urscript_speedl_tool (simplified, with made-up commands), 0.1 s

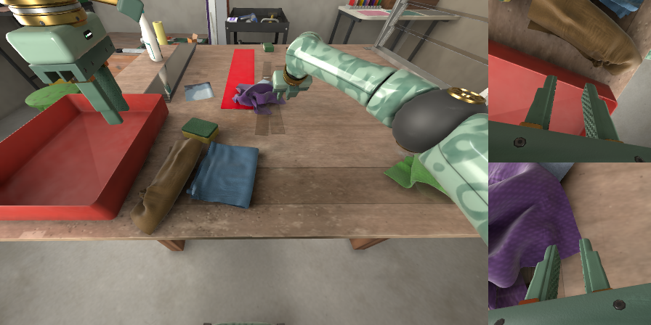R 145 311 577, 0 82 57, 100 -4 6, 23. L -222 164 256, -1 100 1, 17 1 -99, 29. Base. Head 0 50. Camera 346, 0 77 64, 100 0 0

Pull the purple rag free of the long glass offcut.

right: speedl(in_tool([0.002, -0.002, 0.015, 0.00, 0.00, 0.00]), a=5)
right: rq_move(195)
left: speedl(in_tool([0.000, 0.000, 0.000, 0.00, 0.00, 0.00]), a=5)
left: rq_move(187)
set_base([0.000, 0.000, 0.00])
set_head([0.00, 0.00])
